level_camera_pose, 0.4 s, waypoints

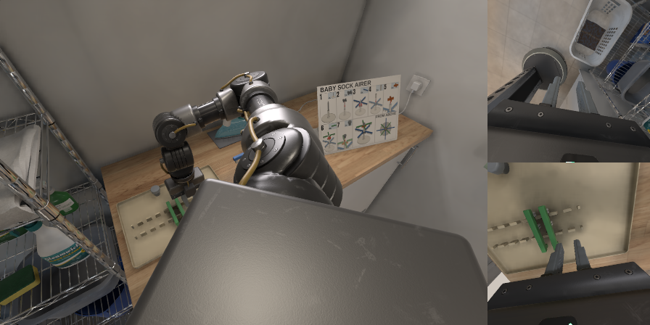R -178 633 434, 0 100 -1, 85 0 53, 21. L -361 601 -174, 0 100 0, -70 0 72, 32. Head -74 46. Camera 1625, 0 72 70, 100 0 0
R456658359500600499585500553021 L410650207500600500430500572032 E500500

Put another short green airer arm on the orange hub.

R447663355500600500585500553021
